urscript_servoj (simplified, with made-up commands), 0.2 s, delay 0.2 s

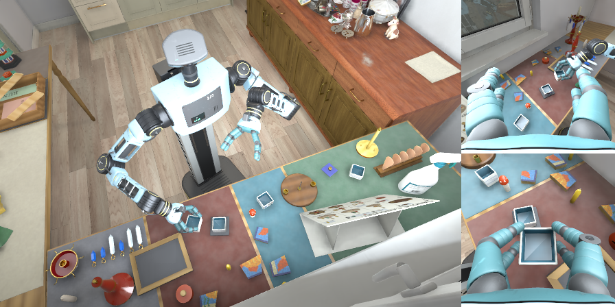R joints -20 56 19 122 81 -62 61, 456 -300 132, 52 48 -71, 68 -73 0, 40, tips 19 -28 131, 19 28 131, -19 34 132, -19 -34 132. L joints 59 25 -34 129 -118 79 -73, 437 -31 404, 48 -77 -43, -86 -51 -5, 112, tips 19 66 131, 19 -66 131, -19 -66 131, -19 66 131. Torso joints 739. Base. Camera 891 -331 1233, -47 27 -84, 58 81 -7
right: servoj([-0.3531, 0.9861, 0.3338, 2.1316, 1.4077, -1.0795, 1.0732])
right: rq_move(164)
right: set_thumb([0.019, -0.028, 0.131])
right: set_index([0.019, 0.028, 0.131])
right: set_middle([-0.019, 0.034, 0.132])
right: set_ring([-0.019, -0.034, 0.132])
left: servoj([1.0254, 0.4428, -0.5857, 2.2559, -2.0603, 1.3813, -1.2681])
left: rq_move(0)
left: set_thumb([0.019, 0.066, 0.131])
left: set_index([0.019, -0.066, 0.131])
left: set_middle([-0.019, -0.066, 0.131])
left: set_ring([-0.019, 0.066, 0.131])
set_torso([0.739])
set_base([0.000, 0.000, 0.0000])

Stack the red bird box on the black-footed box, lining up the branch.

right: servoj([-0.2797, 0.9996, 0.2057, 2.0603, 1.5241, -1.1011, 0.8379])
right: rq_move(163)
right: set_index([0.019, 0.029, 0.132])
right: set_middle([-0.019, -0.010, 0.115])
right: set_ring([-0.019, 0.010, 0.115])
left: servoj([1.0252, 0.4430, -0.5853, 2.2569, -2.0600, 1.3814, -1.2677])
